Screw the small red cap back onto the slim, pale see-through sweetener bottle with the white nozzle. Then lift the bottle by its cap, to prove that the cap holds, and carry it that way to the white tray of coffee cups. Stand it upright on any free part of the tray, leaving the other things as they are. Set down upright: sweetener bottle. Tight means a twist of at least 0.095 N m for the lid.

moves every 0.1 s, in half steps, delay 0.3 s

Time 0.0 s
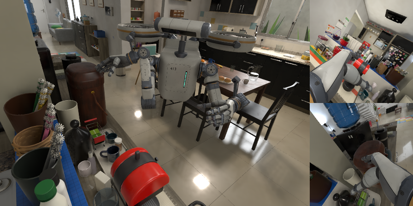C530 R438572451440553440429500571096t515488623i521606624m504606625r487607622l472604602e497612450 L551579385402518492498531595096t515512623i521394624m504394625r487393622l472396602e602631456

hold
R500496500 L500496500
R500488500e500488500 L500488500e500488500
R500476500e501476502 L500476500e501474502
R500466500e501466502 L500464500e499464503
R500456500e499456498 L500456500e499458498
R500446500e498446492 L500448500e500454493
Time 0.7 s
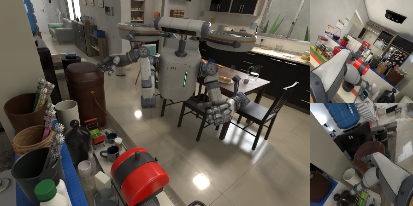C530 R438569451440553440429500571096t515488623i521606624m504606625r487607622l472604602e497609450 L551576385402518492498531595096t515512623i521394624m504394625r487393622l472396602e602628455

R500452500e499452494 L500452500e502456496
R500460500e500458500 L500458500e502458499
R500462500e501462502 L500462500e500460500
R500460500e500460500 L500460500e498460501
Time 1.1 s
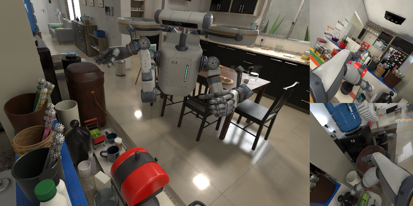C530 R438558451440553440429500571096t515488623i521606624m504606625r487607622l472604602e497599449 L551566385402518492498531595096t515512623i521394624m504394625r487393622l472396602e603618454

R500458500e500458500 L500460500e500460500
R500458500e500460500 L500460500e500460500
R500460500e500460500 L500460500e500460500
R500462500e500462500 L500460500e500460500
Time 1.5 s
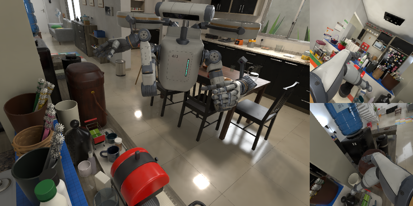C530 R438550451440553440429500571096t515488623i521606624m504606625r487607622l472604602e497590449 L551557385402518492498531595096t515512623i521394624m504394625r487393622l472396602e602609454

R500462500e500462500 L500460500e500460500
R500462500e500462500 L500462500e500462500
R500464500e501464502 L500464500e499464503
R500462500e501462502 L500462500e499462503
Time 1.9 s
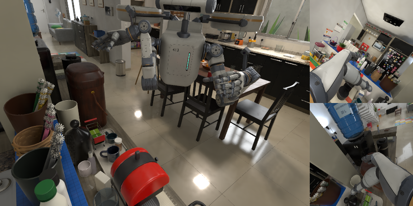C530 R438541451440553440429500571096t515488623i521606624m504606625r487607622l472604602e497581449 L551548385402518492498531595096t515512623i521394624m504394625r487393622l472396602e603600454

R500462500e499462503 L500464500e499462503
R500468500e501470506 L500468500e499464505
R500478500e502480508 L500478500e498472508
hold
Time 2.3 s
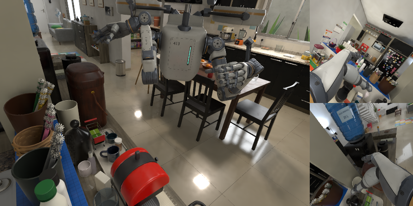C530 R438532451440553440429500571096t515488623i521606624m504606625r487607622l472604602e497572449 L551539385402518492498531595096t515512623i521394624m504394625r487393622l472396602e602591455

R500498500
hold
hold
hold
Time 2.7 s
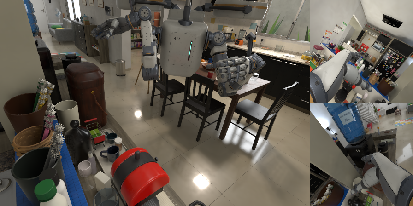C530 R438530451440553440429500571096t515488623i521606624m504606625r487607622l472604602e497570450 L551537385402518492498531595096t515512623i521394624m504394625r487393622l472396602e602588456

Rm500499500
Ri498500500m500488501r500494501l500499500
Ri496500500m500457488r500467498l502482507
Ri495500500m502442464r502438474l505451500
Rm502456455r502444453l507437474
Ri498500500m502480465r503469452l505456455
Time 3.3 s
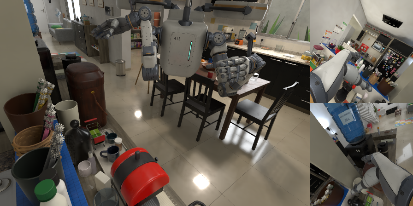C530 R438529451440553440429500571096t515488623i520606624m504599626r487603622l472603603e497570450 L551537385402518492498531595096t515512623i521394624m504394625r487393622l472396602e602588456

Rl503484459
Rm500498493l500500480
Rm500499495l501500496
Rr501500498l501500498
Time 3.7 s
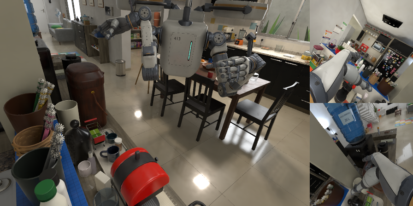C530 R438529451440553440429500571072t515488623i516604624m506545580r490540575l478538572e497570450 L551537385402518492498531595096t515512623i521394624m504394625r487393622l472396602e602588456

Li501500500r500507501l500501500
Rr500500498 Li502500500m501500500r500533498l502518507
Rr500500498l500500499 Lm502500500r502561474l505549500
Li502500500r502555453l507563474
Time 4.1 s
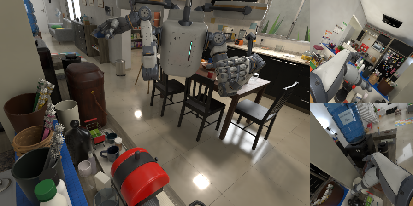C530 R438529451440553440429500571071t515488623i516605624m506543574r490539569l479539561e497570450 L551537385402518492498531595096t515512623i521394624m504394625r487393622l472396602e602588456

Lr504531452l505544455
Rr500501499 Lr502506471l503515461
Lr500501488l500500480
Lr500500494l501500494
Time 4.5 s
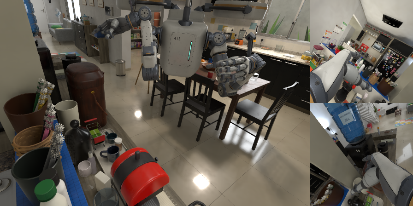C530 R438529451440553440429500571071t515488623i516605624m506543574r490539567l479539560e497570450 L551537385402518492498531595096t515512623i523395624m506394625r490457587l477456592e602588456

R498498489503500505500t500510501i500490501e488514507 L494510506t500490501i500514501m500511500l501500496
R497498464510500520500t500512501i500489501e461540528 L486530515503502498500t500488501i500515501m500512500
R496502439517500532500t500513501i500486501e440562548 L476552526506502494500t500487501i500513500m500512500
R500510418522500541500t500512500i500487500e447564560 L468568533507502491500t500488500i500511500m500512500
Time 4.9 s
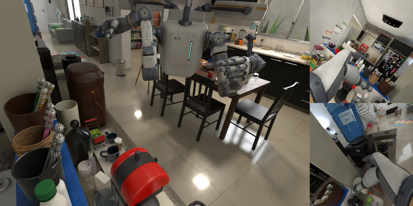C530 R438529451440553440429500571071t515488623i516605624m506543574r490540567l479539560e496571451 L551537385402518492498531595096t515512623i524395624m506394625r490460567l478461562e602588456

R506520408524496544500t500513500i500486500e466558564 L466578537507504491500t500487500i500510500m500512500
R513532404524490544500t500512500i500488500 L464584538508504493500t500489500i500505500m500511500
R516546406521484543500t500512500i500488500 L464586540508504493500t500495500i500504500m500505500
R519556412520480542500t500511500i500489500e450532565 L464586540507504491500t500499500i500501500m500501500
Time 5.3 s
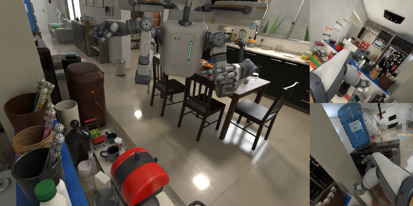C530 R437530437427544447433472569045t515505624i516587625m506543574r490540567l479539560e486584463 L545549391403522494501527596068t515495624i524414626m506411625r490460566l479461560e600595466

R520564416519478540500t500509500i500495500e444520559 L463586539507502491500t500493499i500506499m500503499r500500499l500500499e512512558
R518568421519476540500t500507500i500496500e466518555 L461586540507502491500t500499500i500501500m500502500r500500501l501500500e516508554
R523570426520470542500t500504499i500493499r500500499l500500499 L464588540507504491500t500492500i500504500m500505500r500500499l500500499e501508553
R525570429518466543500t500501500i499498500 L464588540507504491500t500502500i500498500m501500500r500500501l500500501
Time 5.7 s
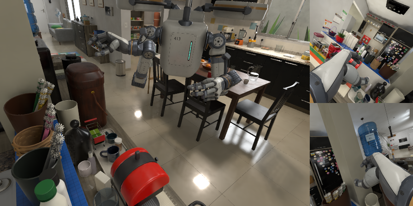C530 R440540416421527445441440554023t515519624i516572625m506543574r490540567l479539560e477592476 L537569400404528498504521598054t515488624i524419625m506418625r490460566l479461560e600599480

R522566436517466541500t500507499i500493499 L461586540508504490500e501502541
R521560441519464540500t500500501i500502500 L461586540508504490500t500504500e512498532
R520554444518462538500i500501500l500500501 L465586539507502491500m500499500e505498532
R520548444519458533500 L464586540507502491500e495500531
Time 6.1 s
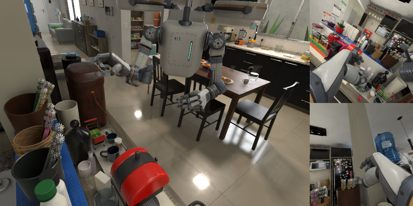C530 R445555399429512431455417532016t515524624i515568625m506543574r490540566l479539559e469593486 L528588409406534502508516598047t515483624i524422625m506421625r490460566l479461559e600600491

R515540451525460522500t500499500 L462584541507504491500e503498517
R511530461534466510500 L462586541506504490500e503500512
R513522467533472513500 L464588540506502490500
R514518473516474530500 L464588540507502491500e488502507
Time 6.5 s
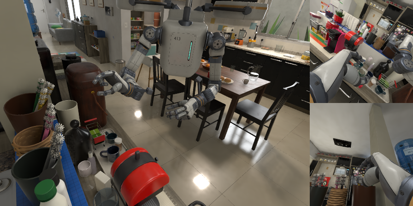C530 R450566386449507414473404508016t515524625i516569625m506543574r490540566l479539560e458588490 L520608418408540506511510599052t515486624i524420625m507420625r490460566l479461560e601600497

R510522473507472540500 L461588540507504491500e494500494
R501532471514468538500 L462586537507504491500e488502491
R494536471522466533500 L463576531505502492500e477504493
R492542475531468533500 L464566526503502493500
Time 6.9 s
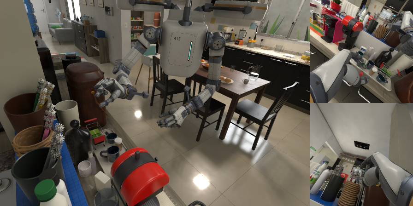C530 R454572379466516407492401486016t515524625i516569625m506543574r490540566l479539560e450583490 L511627427412546510514504599052t515486624i524420625m507420625r490460566l478461560e599600498

R489546478538474533500 L466554518
R487552482544478530500 L470540509
R484554489546482526500 L481526504
R484558496550488526500 L492512502502500499500
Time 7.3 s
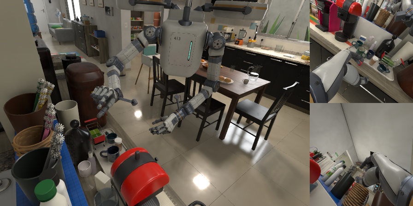C530 R454581372483528405523408469016t515524625i516569625m506543574r490540566l479539560e442572488 L503644434414549514516501599052t515486624i524420625m507420625r490460566l478461560e595601494

R483562503550494526500
R481566511552496525500
R484568516551500523500
R490570522548504525500
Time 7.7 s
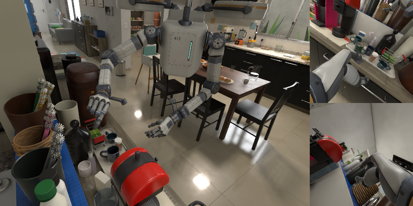C530 R450595370484557419545431443016t515524625i516569625m506543574r490540566l479539560e438564486 L500648434414550514516500599052t515486624i524420625m507420625r490460566l478461560e593601492

R497572530546506531500e522534494
R496564533540510536500 L500500500
R495558531533512536500
R491556524521510532500
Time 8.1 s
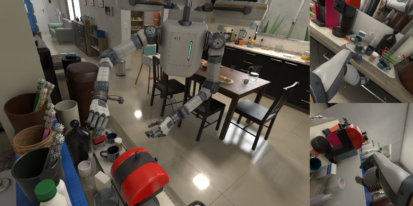C530 R447611376471579445554467423016t515524625i516569625m506543574r490540566l479539560e440568484 L500648434414550514516500599052t515486624i524420625m507420625r490460566l478461560e593601492

R484550512510506524500
R481548504
R485534498
R492516498
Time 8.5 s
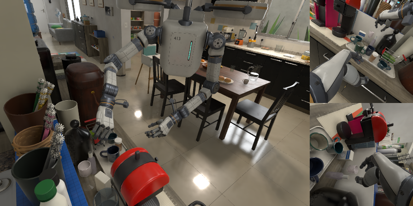C530 R444624382448578466552497415016t515524625i516569625m506543574r490540566l479539560e445573483 L500648434414550514516500599052t515486624i524420625m507420625r490460566l479461560e593601491

R499502498500500500500
hold
hold
hold
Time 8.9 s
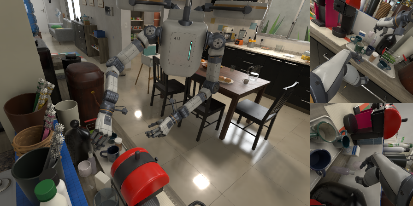C530 R441630382445577467551500414016t515524625i516569625m506543574r490540566l479539560e447574482 L500648434414550514516500599052t515486624i524420625m507420625r490460566l479461560e593601491

R491514493
R481526488
R478532487
R481536488
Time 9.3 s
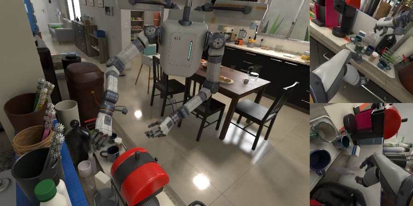C530 R441631382445577467551500414016t515524625i516569625m506543574r490540566l479539560e447575481 L500648434414550514516500599052t515486624i524420625m507420625r490460566l479461560e593601491

R486532492
R491524496
R495512499
R499504498
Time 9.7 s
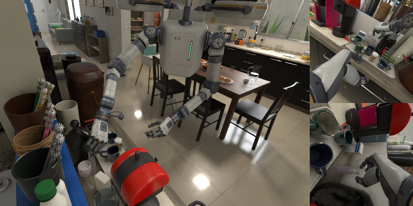C530 R437639379445577467551500414016t515524625i516569625m506543574r490540566l479539560e450575477 L500648434414550514516500599052t515486624i524420625m507420625r490460566l479461560e593601491

hold
hold
Rt500506500i500497501
hold
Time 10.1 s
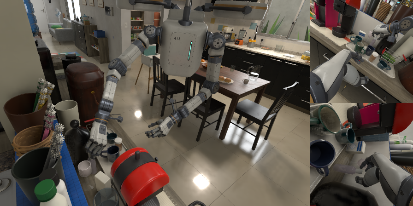C530 R436640379445577467551500414016t515524625i516569625m506543574r490540566l479539560e451575475 L500648434414550514516500599052t515486624i524420625m507420625r490460566l479461560e593601491

Rt500506500i500495500
Rt500505500i500493500
Rt500505500i500493500
Rt500505500i500494500
Rt500505500i501493500
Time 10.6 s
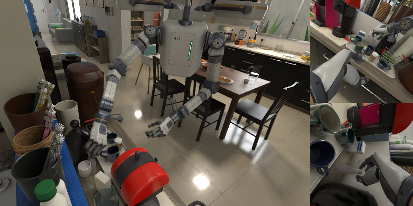C530 R436640379445577467551500414008t515530625i516565626m506543574r490540566l479539560e451575476 L500648434414550514516500599052t515486624i524420625m507420625r490460566l479461560e593601491

Rt500504498i501494498l500500499
Rt501510496i502488495m500501498r500500498l500501498
Rt502517494i503483493m500500497r500500497l501500497
R500496500t502520493i503482493m500500497l501501497
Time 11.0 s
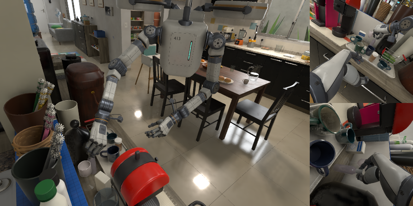C530 R436640379445577467551500414002t515534625i516560627m506543574r490540566l479539560e451575476 L500648434414550514516500599052t515486624i524420625m507420625r490460566l478461560e593601491

R501480502t502519493i503483493m500500497r500500497
R502460503t501515495i501486495m500500497r500500497l501500498
R504440502t501508497i500491497m500500497l500500498
R508426505500498500500t501509498m500500497r500500497l500500498
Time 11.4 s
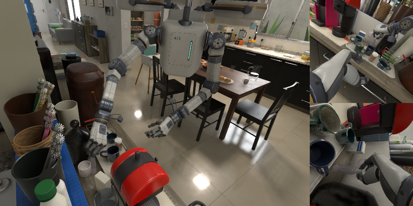C530 R436639379445577467551500414000t515535624i517557625m506543571r490540563l479540557e450575476 L500648434414550514516500599052t515486624i524420625m507420625r490460566l479461560e593601491

R516414519500492500500t501511497i502488496m500500497l500500498
R527418537500486500500t502514496i503486495m500500497r500501497l500501498
R542448563502474499500t502516494i503485494m500500497l500501498
R555476581502464499500t502518493i503483493m500500497l500501498
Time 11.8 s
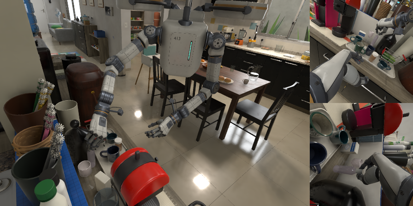C530 R438625380445576466553500415001t515535624i516558626m506544567r491540560l479540554e443570482 L500648434414550514516500599052t515486624i524420625m507420625r490460566l478461560e593601491

R562494591502460499500t502519492i502481492m500501498r499501499
R562502591501458497500l500501499
R562502591501458497500t503519493r499501499
R560502592502458499500r500501499
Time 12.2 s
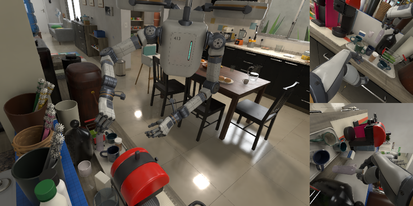C530 R448615394453576455570500428000t515536624i517557625m506544564r491541557l479541552e433561496 L500648434414550514516500599052t515486624i524420625m507420625r490460566l478461560e593601491

R559504591502458499500
R558512586501460497500
R549540571501468497500
R535566551500476500500
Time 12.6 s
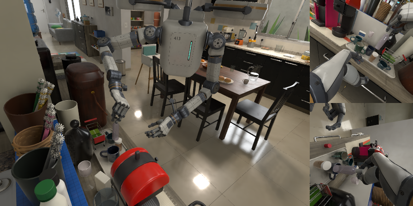C530 R462615414470576443589501454000t515536624i516557625m506545563r490542556l478542551e428548507 L500648434414550514516500599052t515486624i524420625m507420625r490460566l478461560e593601491

R521572527500486500500
R507564508e503524470
R501556502e502514461
R499546503e502510464
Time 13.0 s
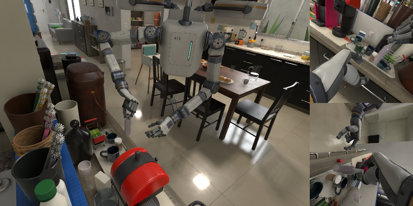C530 R472625427483576438597500475000t516536624i516557625m506545563r490542556l478542551e428549507 L500648434414550514516500599052t515486624i524420625m507420625r490460566l479461560e593601491

R499532503e502508476
R501514502e501504490
R500504500e501502497
hold
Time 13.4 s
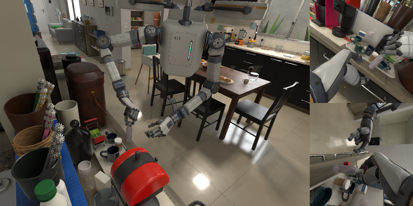C530 R472637428484576438597500475000t516536624i516557625m506545563r490542556l478542551e429551500 L500649434414550514516500599052t515486624i524420625m507420625r490460566l479461560e593601491

hold
hold
R500504500
R500510500
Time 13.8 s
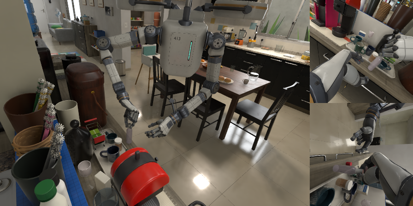C530 R472638428484576438597500475000t516536624i516557625m506545563r490542556l478542551e430552500 L500648434414550514516500599052t515486624i524420625m507420625r490460566l479461560e593601492

R500510500
R500510500
R498510501
R499510503
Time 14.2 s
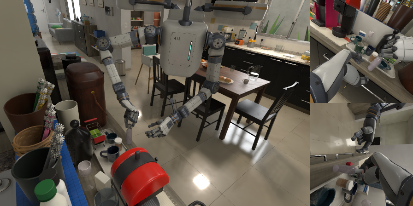C530 R472639428484577438597500475000t516536624i516557625m506545563r490542556l478542551e430553499 L500648434414550514516500599052t515486624i524420625m507420625r490460566l479461560e593601492

R500500500
R501498502
hold
hold
